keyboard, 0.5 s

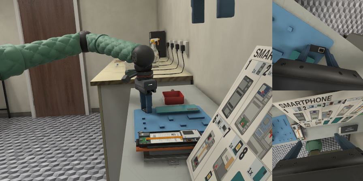R 113 -30 383, 0 100 0, 4 0 -100, 110. L 24 281 931, 1 100 0, -33 0 94, 51. Camera 1147, -1 22 98, 100 6 0

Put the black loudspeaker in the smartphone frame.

R> a1 L> a1 r36 s19 q1 x3
